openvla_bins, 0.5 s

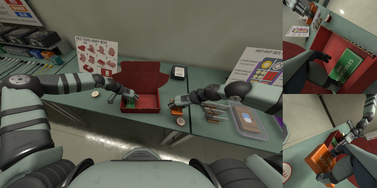R 200 75 541, 2 44 90, -99 -9 7, 53, tips 12 6 104, 20 71 105, 5 71 105, -9 36 47. L -75 36 664, 0 43 90, -100 -1 1, 74, tips 13 4 105, 20 -83 106, 5 -82 105, -8 -34 55. Base. Head 0 54. Camera 1433, 0 -59 -81

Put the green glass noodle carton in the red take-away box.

63 91 161 130 122 118 119 128 128 128 128 128 128 128 128 128 128 128 128 85 93 92 129 110 103 255 128 129 128 128 127 127 128 128 128 128 128 128 128 128 128 128 128
